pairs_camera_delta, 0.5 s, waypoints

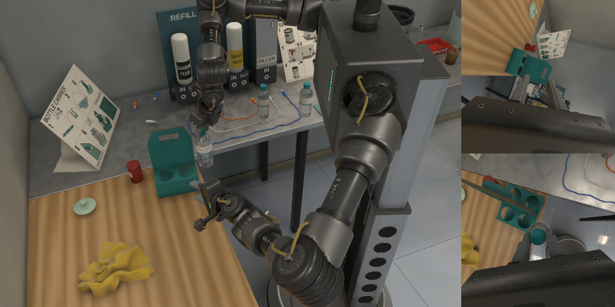R -100 -82 1440, -21 56 81, 66 -53 53, 29. L -97 107 1188, -57 -17 80, -28 -88 -39, 36. Base. Camera 1144, -5 -75 -66

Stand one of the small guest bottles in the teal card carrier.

R: position x=-149 y=+40 z=-23 rotation rx=-0.2 ry=+4.1 rz=+3.9 grip=-6 | L: position x=+0 y=-1 z=+1 rotation rx=-0.1 ry=+0.0 rz=+0.0 | base forward=+0 left=+0 turn_left=+0.0
